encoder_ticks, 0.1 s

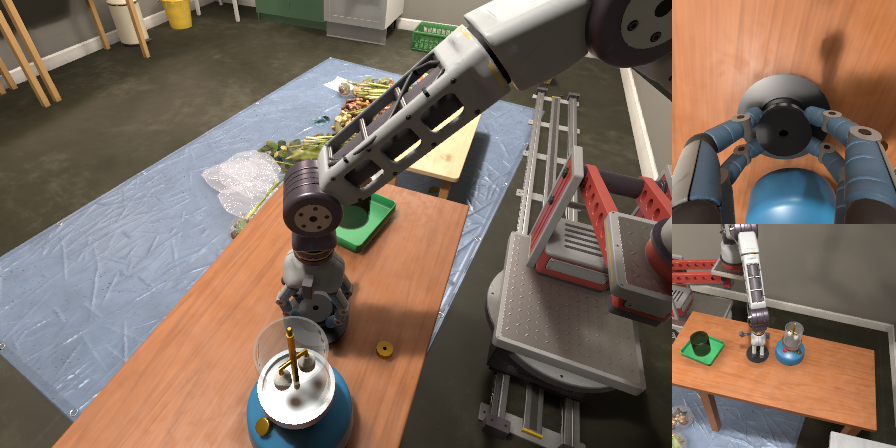R joints 62 53 81 0 45 -166, 610 -587 759, 0 -1 -100, -24 97 -1, 41, tips 19 -29 146, 18 29 146, -18 28 146, -18 -28 146. Torso joints 339. Camera 956 -406 1337, -67 -28 -69, -40 92 1
2758,2649,2974,2043,2565,160,41,19,-29,146,18,29,146,-18,28,146,-18,-28,146,339

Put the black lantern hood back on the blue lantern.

2757,2613,2972,2043,2604,144,26,19,-15,143,18,9,141,-18,9,140,-18,-9,141,339
